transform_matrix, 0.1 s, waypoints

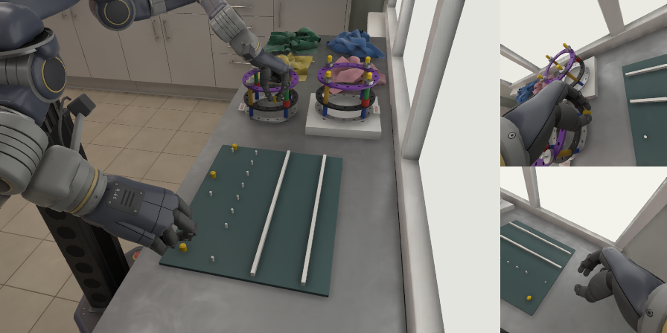R 378 -452 231, 3 34 -94, 100 -9 0, 24, tips 15 27 125, 24 66 125, 7 67 125, -10 40 66, -22 39 60. L 521 128 144, 0 0 -100, -95 -30 0, 6, tips 15 -35 125, 24 -55 125, 6 -57 126, -10 -41 57, -21 -40 52. Base. Camera 548 -823 641, -9 78 -62, 100 8 -4
right matrix: 0.086 0.996 0.030 0.378 0.936 -0.091 0.341 -0.452 0.342 -0.001 -0.940 0.231; gripper: 0.024; thumb: 0.015 0.027 0.125; index: 0.024 0.066 0.125; middle: 0.007 0.067 0.125; ring: -0.010 0.040 0.066; little: -0.022 0.039 0.060
left matrix: 0.305 -0.952 0.004 0.521 -0.952 -0.305 -0.002 0.128 0.003 -0.003 -1.000 0.144; gripper: 0.006; thumb: 0.015 -0.035 0.125; index: 0.024 -0.055 0.125; middle: 0.006 -0.057 0.126; ring: -0.010 -0.041 0.057; little: -0.021 -0.040 0.052
base: 0.000 0.000 0.000

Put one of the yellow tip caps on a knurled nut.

right matrix: 0.086 0.996 0.030 0.378 0.935 -0.091 0.343 -0.452 0.344 -0.002 -0.939 0.231; thumb: 0.015 0.027 0.124; index: 0.024 0.067 0.125; middle: 0.006 0.068 0.125; little: -0.021 0.039 0.060
left matrix: 0.334 -0.942 0.003 0.539 -0.942 -0.334 -0.002 0.220 0.003 -0.002 -1.000 0.181; gripper: 0.000; thumb: 0.016 -0.044 0.122; index: 0.023 -0.052 0.124; middle: 0.006 -0.052 0.124; ring: -0.010 -0.043 0.056; little: -0.022 -0.042 0.052
